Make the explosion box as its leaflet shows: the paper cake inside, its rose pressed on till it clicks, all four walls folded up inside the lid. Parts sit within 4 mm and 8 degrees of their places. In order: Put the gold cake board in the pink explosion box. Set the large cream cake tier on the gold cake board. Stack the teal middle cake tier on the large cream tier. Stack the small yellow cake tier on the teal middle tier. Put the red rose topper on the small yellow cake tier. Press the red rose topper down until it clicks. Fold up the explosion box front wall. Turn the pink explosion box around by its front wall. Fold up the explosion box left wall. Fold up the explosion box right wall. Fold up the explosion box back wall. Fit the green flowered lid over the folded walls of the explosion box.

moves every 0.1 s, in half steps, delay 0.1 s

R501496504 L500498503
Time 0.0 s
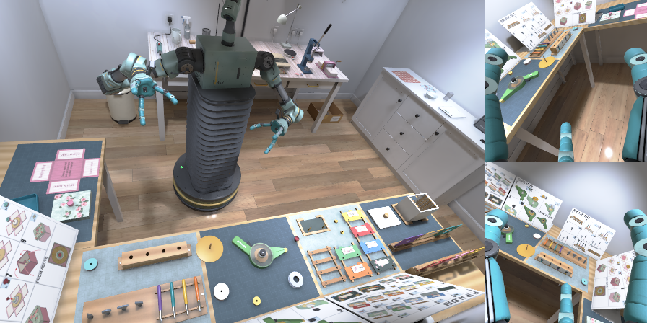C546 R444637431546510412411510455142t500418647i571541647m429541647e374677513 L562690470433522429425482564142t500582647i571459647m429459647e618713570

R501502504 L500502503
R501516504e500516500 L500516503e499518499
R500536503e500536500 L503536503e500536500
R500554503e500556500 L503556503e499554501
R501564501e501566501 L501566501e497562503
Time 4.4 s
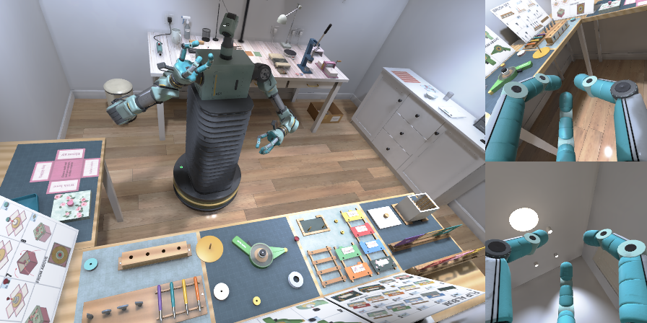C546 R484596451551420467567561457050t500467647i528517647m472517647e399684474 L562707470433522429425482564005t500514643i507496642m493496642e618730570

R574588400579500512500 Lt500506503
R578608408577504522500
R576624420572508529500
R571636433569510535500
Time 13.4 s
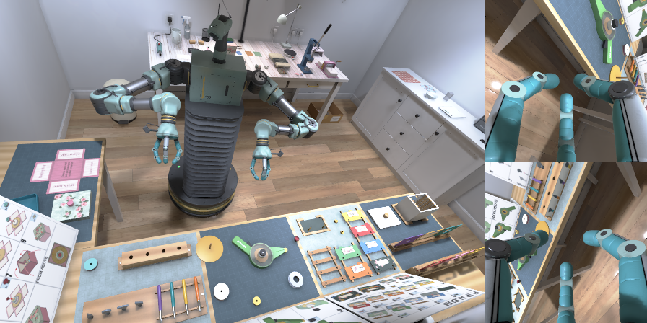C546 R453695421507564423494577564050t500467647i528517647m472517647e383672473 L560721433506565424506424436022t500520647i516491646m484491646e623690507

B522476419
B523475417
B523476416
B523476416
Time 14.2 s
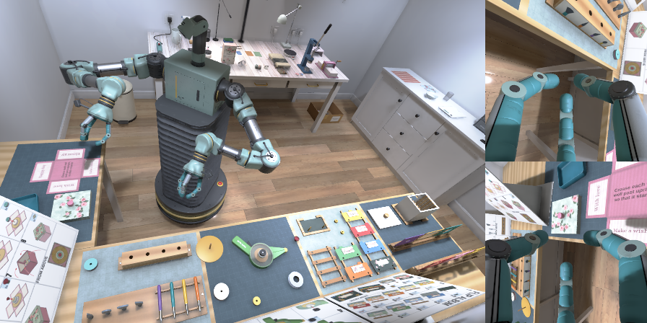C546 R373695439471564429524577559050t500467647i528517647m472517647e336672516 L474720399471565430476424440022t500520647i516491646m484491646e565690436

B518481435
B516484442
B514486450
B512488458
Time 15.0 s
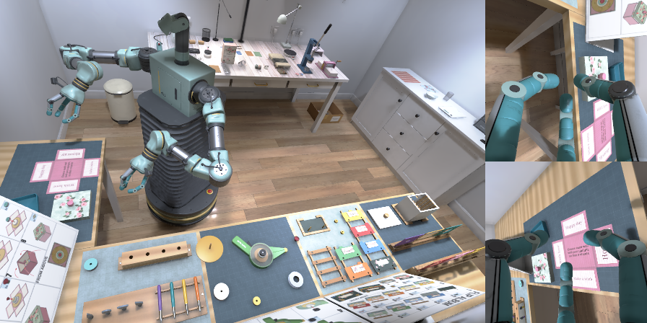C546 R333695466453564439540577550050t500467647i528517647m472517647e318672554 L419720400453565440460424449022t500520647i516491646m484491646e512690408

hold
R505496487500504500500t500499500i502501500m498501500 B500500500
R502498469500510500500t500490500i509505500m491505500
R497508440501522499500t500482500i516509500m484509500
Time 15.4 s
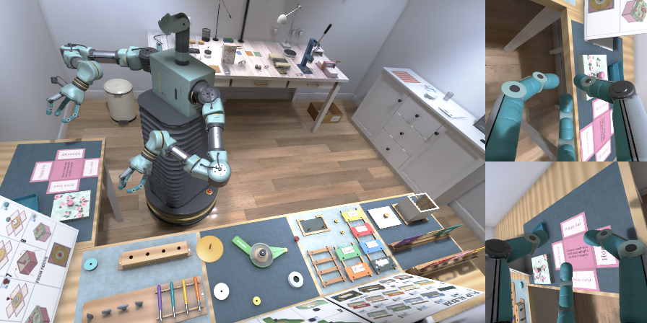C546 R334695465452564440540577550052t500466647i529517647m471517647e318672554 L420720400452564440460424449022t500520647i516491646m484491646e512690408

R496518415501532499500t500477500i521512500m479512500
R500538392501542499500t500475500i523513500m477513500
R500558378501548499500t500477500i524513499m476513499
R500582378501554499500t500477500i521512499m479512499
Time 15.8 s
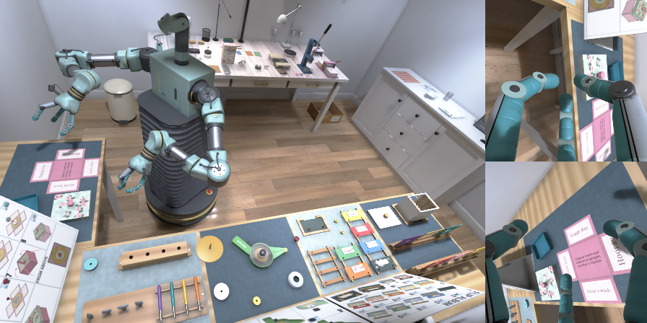C546 R332700450442565452551576541118t500433647i558533648m442533648e323672532 L419721400452565440460424449022t500520647i516491646m484491646e512690408

R500600387501556499500t500486500
R500608405501552499500t500493499
R501604426501546499500t500498499
R501586450500536500500
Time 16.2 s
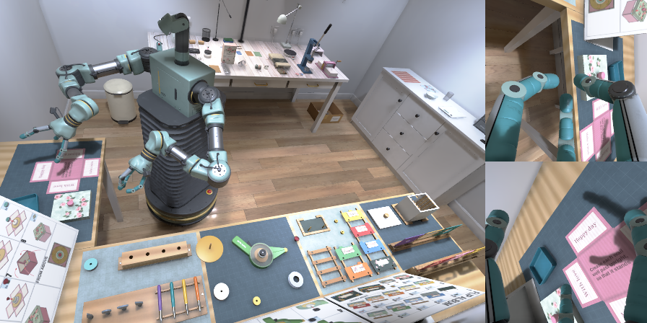C546 R332714435432567469560575528142t500419647i571541646m429541646e332677514 L419721400452565440460424449022t500520647i516491646m484491646e512690408

R500564470499526499500
R501538486
hold
R500506500500502500500
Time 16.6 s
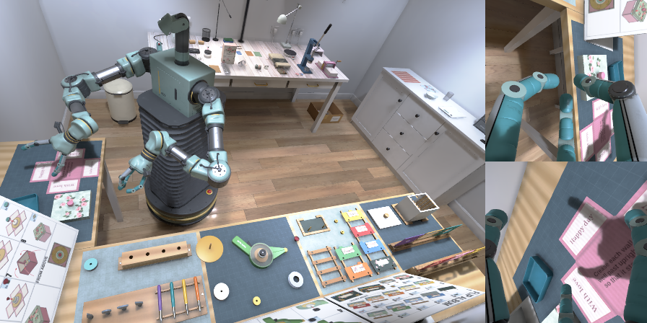C546 R331725430429567479564574519142t500418646i571541646m429541646e340683505 L419721400452565440460424449022t500520647i516491646m484491646e512690408

hold
hold
hold
hold
hold
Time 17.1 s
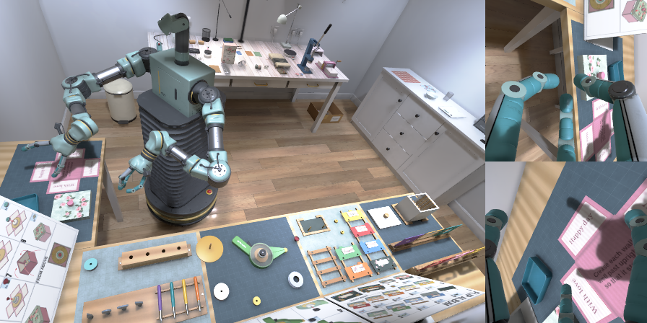C546 R331725429429567479564574519142t500418646i571541646m429541646e341684504 L419721400452565440460424449022t500520647i516491646m484491646e512690408

R498496504
R498496507
hold
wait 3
R487504498
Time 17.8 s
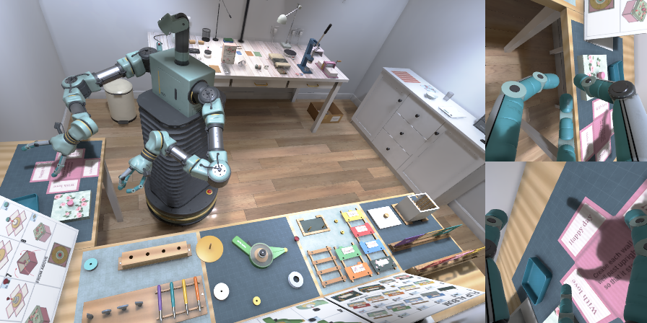C546 R331725430429567479564574519142t500418646i571541646m429541646e340683504 L419721400452565440460424449022t500520647i516491646m484491646e512690408

R472512493
R450526489
R437534484
R441542486
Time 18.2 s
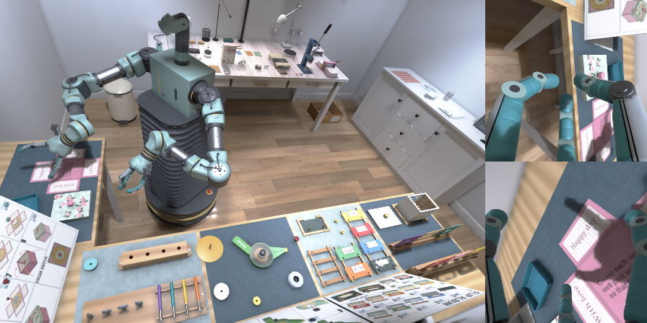C546 R325728428429567479564574519142t500418646i571541647m429541646e340685505 L419721400452565440460424449022t500520647i516491646m484491646e512690408

R457546491499500501500
R476540497
R492530500
R507518505
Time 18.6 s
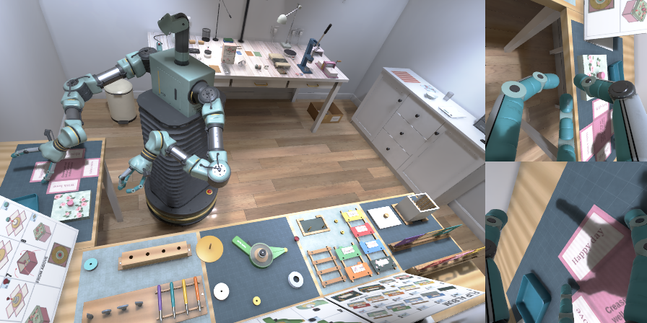C546 R320735426428567479564575519142t500418646i571541647m429541646e341688506 L419721400452565440460424449022t500520647i516491646m484491646e512690408

R519510509
R536504513
R551504518
R563502522
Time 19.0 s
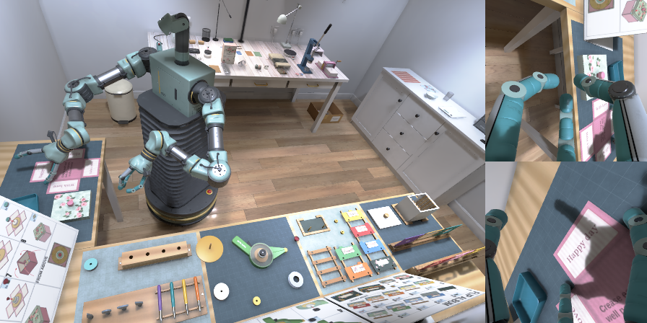C546 R323736427428566479563575519142t500418646i571539647m429539647e341689506 L419720400452564440460424449022t500520647i516491646m484491646e512690408

R570502523
R570502523i499504499m500504499
R565502522
R549498518i500505499
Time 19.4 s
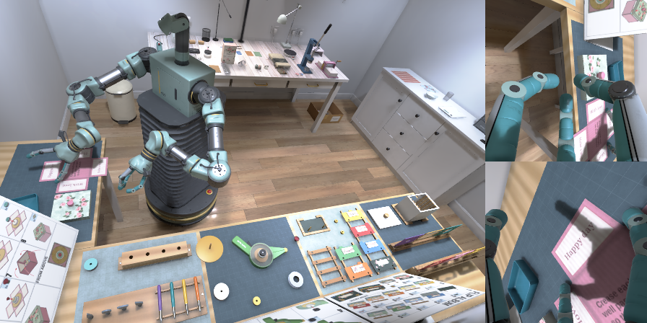C546 R334736430428566479563575519142t500418646i570538647m429539647e343692505 L419720400452565440460424449022t500520647i516491646m484491646e512690408

R533492513i500506499m500505499
R515476508i501506499
R504460504
R496450501i501502500m500501500
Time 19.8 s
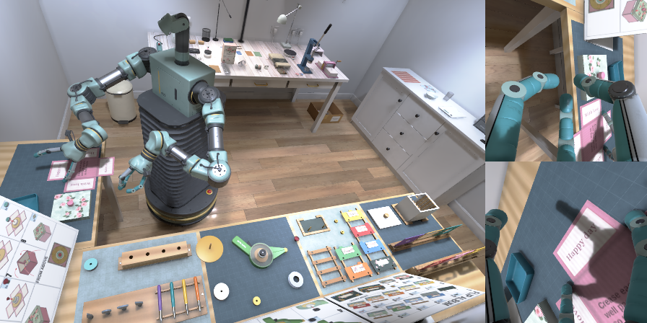C546 R337735431428567479564575519142t500418646i571543646m429543646e343692504 L419721400452565440460424449022t500520647i516491646m484491646e512690408

R494454503i500498500m500498500
R497468503i500497501
hold
Ri500499500
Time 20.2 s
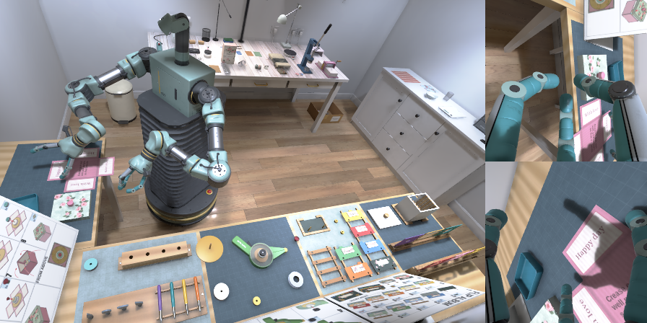C546 R337729431428567479564575519142t500418646i572542646m430541646e342689504 L419720400452565440460424449022t500520647i516491646m484491646e512690408

hold
R500496503
hold
R500496506t500505500i496498500m504497500 L501496501
R499488514500494500500t500513500i490494500m511493500 L513494496504498499500
R499476525500486500500t500512500i490494500m511493500 L527492489510496499500
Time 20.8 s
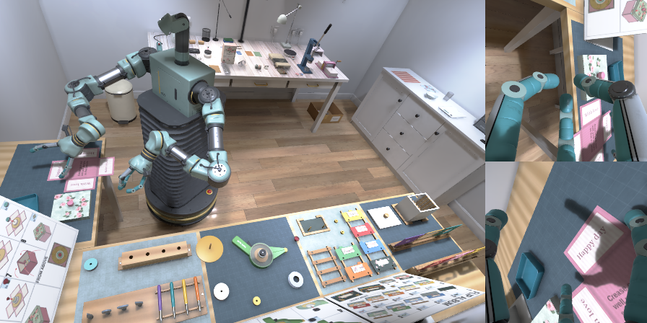C546 R337728431428566479564575519141t500421646i568540647m432539647e342688504 L420721400452565440460424449022t500520647i516491646m484491646e512690408

R497464554499472501500t500510500i491494500m510494500 L555486474517490498500
R497456583499460501500t500506500i491494500m510494500 L583482463524486497500
R495458620497446503500t500505500i490494500m511494500 L610478449533480497500
R496464644497436503500t500505500i490495500m511494500 L630476439538476495500
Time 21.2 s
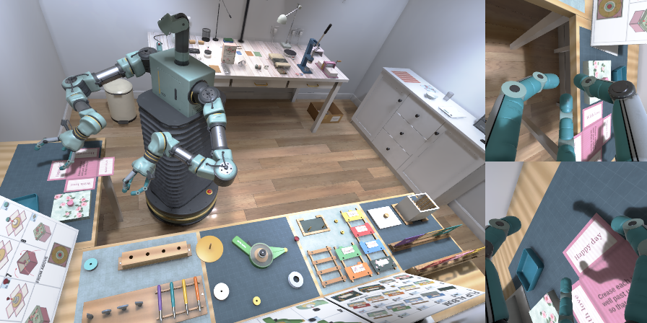C546 R336724439432566468560575528111t500435647i555532647m447531647e332686517 L428719395456571444462429440022t500520647i516491646m484491646e524683410

R495474653498436504500t500506500i490495500m511494500 L644476432543472494500
R497484643500440503500t500508500i490494500m511494500 L649476427544470492500
R500490616500452503500t500509500i490494500m510494500 L651478425544470492500
R500494584499464501500t500509500i490494500m510494500 L652480424543468491500
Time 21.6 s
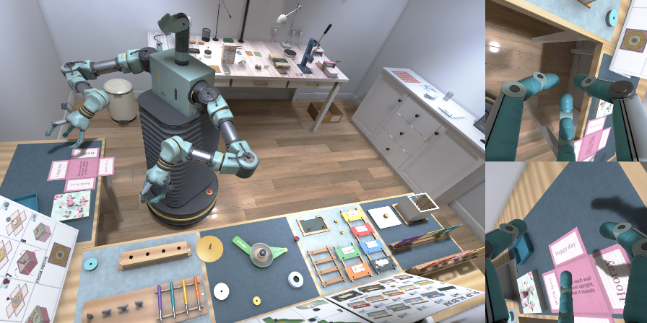C546 R336720460445565447546576545086t500443647i543525647m460523647e321685548 L451717385467583456470446421022t500520647i516491646m484491646e542672417

R502496550499478501500t500509500i490494500m510494500 L652482424542468489500
Rt500509500i489494500m510494500 L652484424540466488500
Rt500512500i489494500m509494500 L654488426539466486500
Rt500512500i494496500m504497500 L652492427538464485500
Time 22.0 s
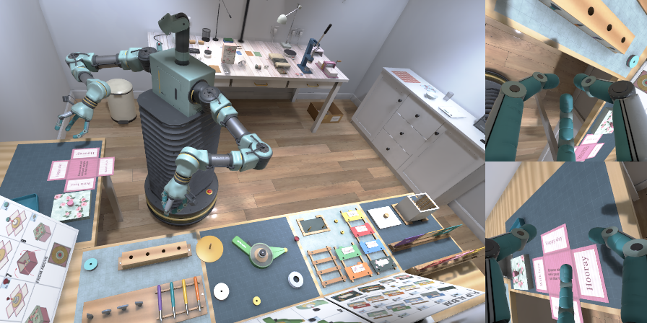C546 R336720468452564440540577550063t500453647i532519647m470517647e320684557 L471715374477592469481465408022t500520647i516491646m484491646e549668421

Rt500512500i495497500m504498500 L651500428538464482500
Rt500512500i497498500m502499500 L645508431535464482500
Rt500502499i494496498m506497498 L632520437532468482500
Rt500502500i499499500m501500500 L613528446528470483500
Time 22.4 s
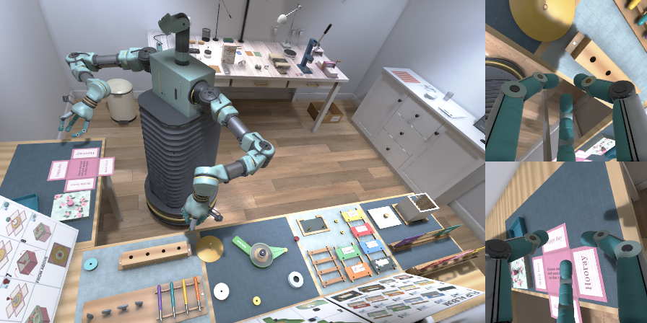C546 R336720468452564440540577550041t500470647i524514647m476513647e320684558 L498715361491599488499488401022t500520647i516491646m484491646e549667421

Rt500502499i498499499m502499499 L586530460521478484500
Rt500507499i494497498m505497499 L558526475513482488500
Rt500499500i500501500m499500500 L533518486509490492500
Rt500502499i497499499m502499499 L517508495
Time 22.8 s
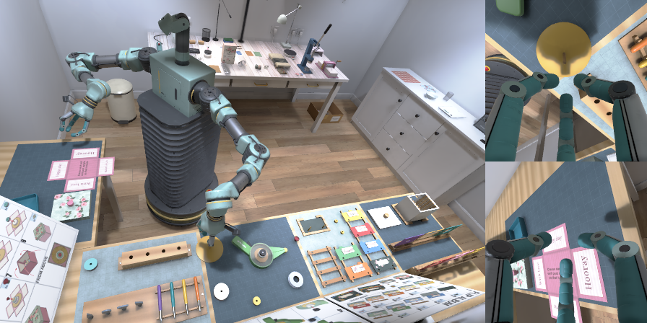C546 R336720468452564440540577550032t500474646i520511645m480511645e320684558 L511720355499600499511499401022t500520647i516491646m484491646e544669418

Rt500500501i504502501m496502501
hold
hold
hold
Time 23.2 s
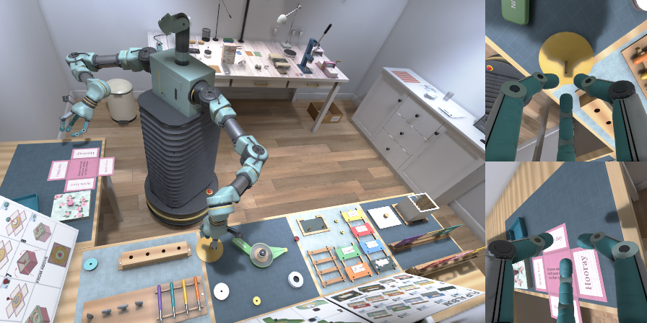C546 R336720468452564440540577550037t500473647i523513646m477513646e320684558 L513721354500600500512500401022t500520647i516491646m484491646e543669417

hold
hold
R500498503 L498496504
hold
L498496504
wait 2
L497504503
L497514503
L497530503
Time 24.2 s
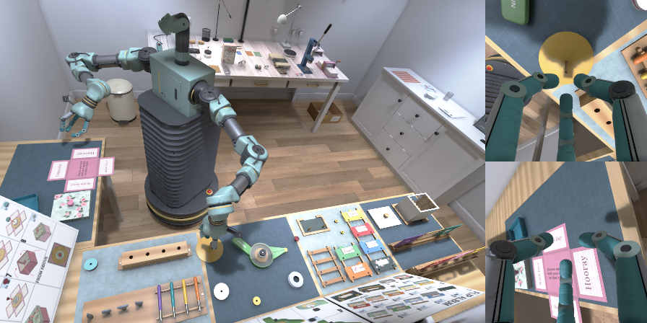C546 R336720468452564440540577550037t500473647i523513646m477513646e320684558 L513722354500600500512500401022t500520647i516491646m484491646e543669417

L499544501497500500500t500499500
L500550503t500496498i496502498m504502498
R500498503 L500548503t500498500i498501500m502501500
L500542503t500498499i497502499m503502499
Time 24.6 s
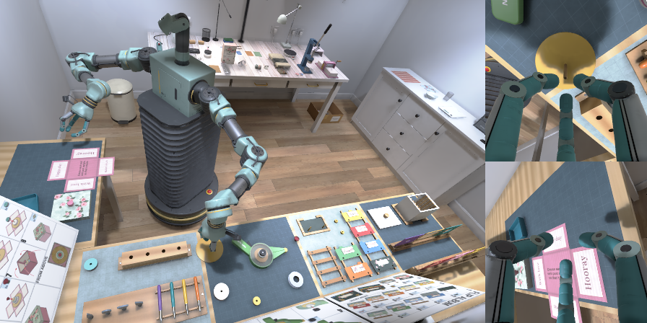C546 R336720468452564440540577550037t500473647i523513646m477513646e320684558 L512728354500600500512500401020t500518646i516491646m484491646e544671418

L500536503t500496498i494503497m506503497
L498528504t500499500i499500500m501500500
L500520503t500498500i497502499m503502499
Lt500496499i495503498m505503498
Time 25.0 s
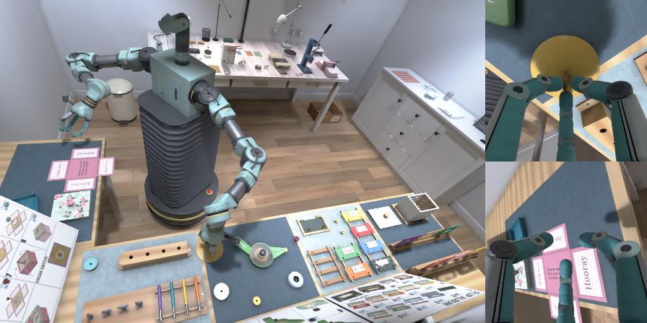C546 R336720468452564440540577550037t500473647i523513646m477513646e320684558 L512734354500600499512499401011t500515645i511493644m489493644e544673418

Lt500502501i503498502m497498502
hold
Lt500504502
hold
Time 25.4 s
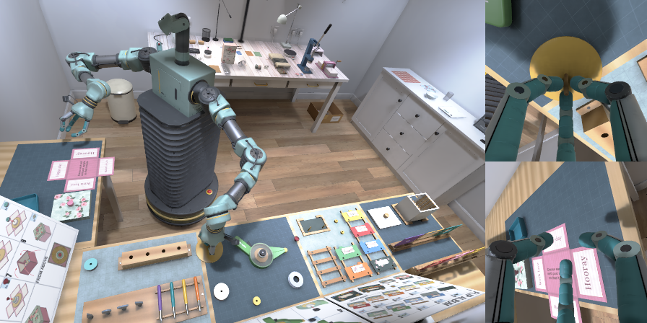C546 R336720468452564440540577550037t500473647i523513646m477513646e320684558 L512736354500600499512499401015t500516646i513492646m487492646e543673418

hold
Lt500495500i496503500m504503500
hold
Lt500495500i496503500m504503500
Lt500495500i495503500m505503500
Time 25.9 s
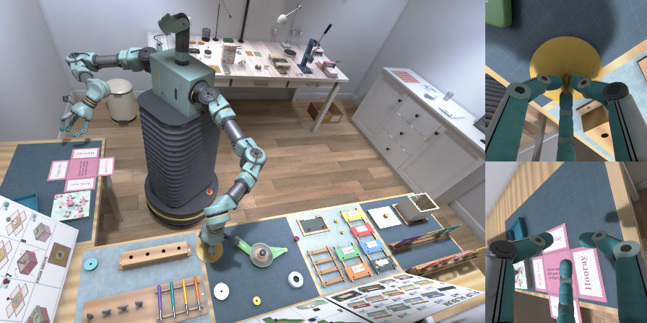C546 R336720468452564440540577550037t500473647i523513646m477513646e320684558 L512736354500600499512499401011t500513647i512493647m488493647e543673418

Lt500495500i495502500m505502500
Lt500495500i495503500m505503500
Lt500498499i497502498m503502498
Lt500495497i493504495m507504495
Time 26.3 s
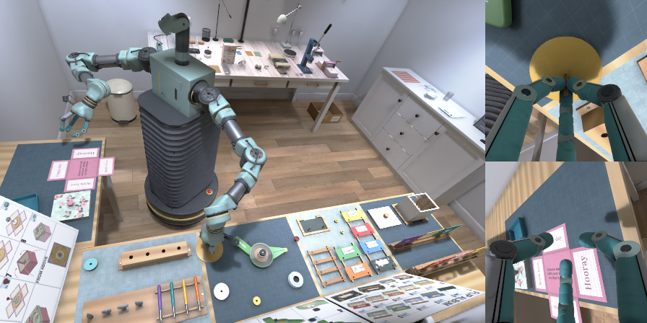C546 R336720468452564440540577550037t500473647i523513646m477513646e320684558 L512736354500600499512499401003t500509648i508495648m492495648e543673418

Lt500492494i489506492m511506492
Lt500491495
Li489506493
L499496501
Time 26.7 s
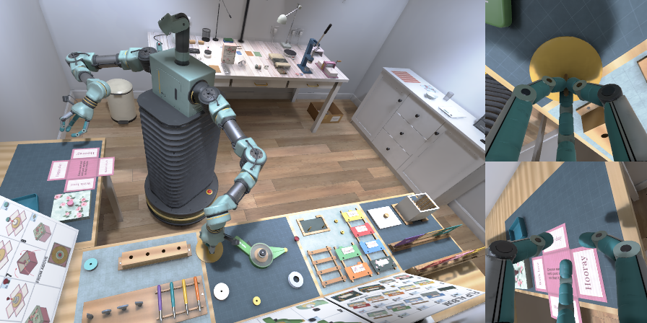C546 R336720468452564440540577550037t500473647i523513646m477513646e320684558 L512736354500600499512499401001t500509646i507496646m493496646e543673418

hold
hold
L499496501500502500500
hold
hold
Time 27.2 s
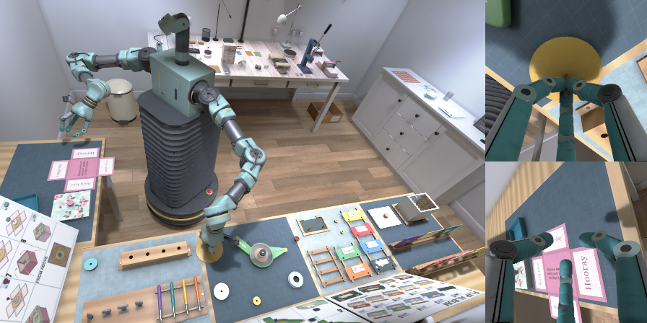C546 R336720468452564440540577550037t500473647i523513646m477513646e320684558 L512736354500600499512499401001t500509646i507496646m493496646e543674418

L500496503500502500500
L500494503500504500500
hold
L498486504
